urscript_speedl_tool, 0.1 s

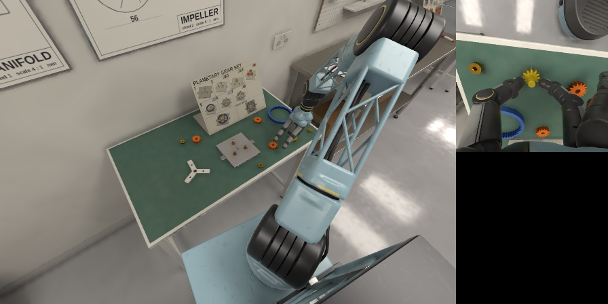R 360 823 751, -4 100 -3, -78 -5 -62, 26, tips 0 -26 176, 30 124 157, 0 23 178, -30 125 157. Camera 868, 0 79 61, 100 0 0

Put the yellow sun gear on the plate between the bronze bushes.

speedl(in_tool([0.000, 0.000, 0.000, 0.00, 0.00, 0.00]), a=5)
rq_move(227)
set_thumb([0.000, 0.021, 0.000])
set_index([0.000, 0.000, 0.000])
set_middle([0.000, -0.029, 0.000])
set_ring([0.000, 0.000, 0.000])
